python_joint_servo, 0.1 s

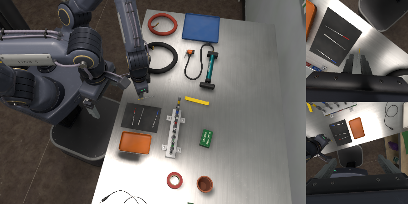R joints -21 13 1 88 -19 87 24, 415 -162 337, 0 0 -100, 0 -100 0, 110. L joints -14 45 14 103 -36 48 -87, 431 31 73, -1 -3 -100, -65 76 -2, 18. Torso joints 525. Camera 679 -419 939, -18 44 -88, 93 37 -1
right.servo_j([-0.366, 0.219, 0.019, 1.535, -0.327, 1.526, 0.423])
right.gripper.move(0.110)
left.servo_j([-0.248, 0.783, 0.236, 1.792, -0.628, 0.833, -1.518])
left.gripper.move(0.018)
torso.move(0.525)

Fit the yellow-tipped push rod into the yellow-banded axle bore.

left.servo_j([-0.257, 0.820, 0.210, 1.820, -0.688, 0.791, -1.527])
